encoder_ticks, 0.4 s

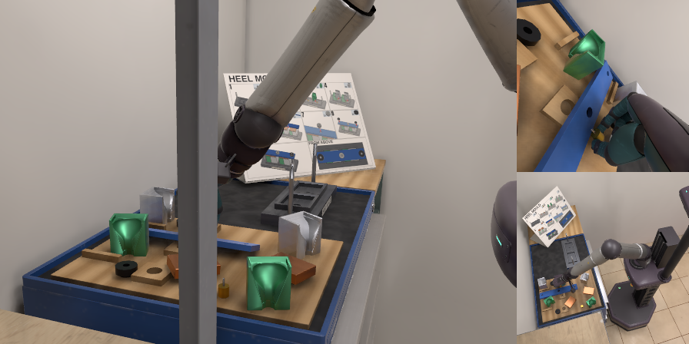R joints -20 47 -23 99 -108 0 110, 628 -15 30, 0 -26 -97, 100 2 0, 2, tips 15 34 125, 16 59 126, 7 44 71, -10 40 62, -21 39 56. Torso joints 810. Base. Camera 253 762 357, 32 -91 -25, -94 -34 3
1820,2579,1785,3178,824,2048,3305,2,15,34,125,16,59,126,7,44,71,-10,40,62,-21,39,56,810,0,0,2048

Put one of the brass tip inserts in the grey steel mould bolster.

1739,2581,1674,3179,802,1979,3370,0,15,40,123,16,52,124,7,44,66,-10,41,59,-21,40,53,811,0,0,2048
